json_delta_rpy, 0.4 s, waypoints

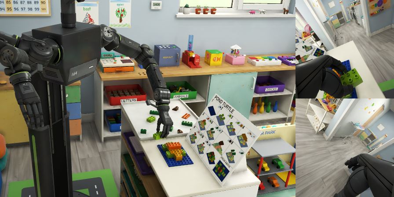R 278 -441 421, -1 0 -100, 92 -39 -1, 81, tips 13 -10 103, 18 89 104, 3 90 105, -11 90 102, -24 88 86. L 428 212 96, -14 -23 -96, -85 52 0, 26, tips 13 -22 104, 19 -60 105, 5 -60 105, -9 -36 47, -18 -35 43. Base. Camera 1013 -1094 910, -42 82 -40, 88 47 5

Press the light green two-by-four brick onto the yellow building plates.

{"right": {"position": {"x": -0.1, "y": 0.1, "z": 0.0}, "thumb": {"thumb_x": -0.1, "thumb_y": 0.1, "thumb_z": 0.0}}, "left": {"position": {"x": 32.1, "y": -10.8, "z": 1.3}, "rotation": {"roll": 0.0, "pitch": -0.5, "yaw": 20.1}, "grip": 0.14, "thumb": {"thumb_x": 2.2, "thumb_y": -20.2, "thumb_z": -6.4}, "index": {"index_x": -0.6, "index_y": 11.1, "index_z": -2.4}, "middle": {"middle_x": -0.1, "middle_y": 10.6, "middle_z": -3.5}, "ring": {"ring_x": 0.3, "ring_y": 0.2, "ring_z": 0.1}, "little": {"little_x": 0.4, "little_y": 0.4, "little_z": 0.3}}}
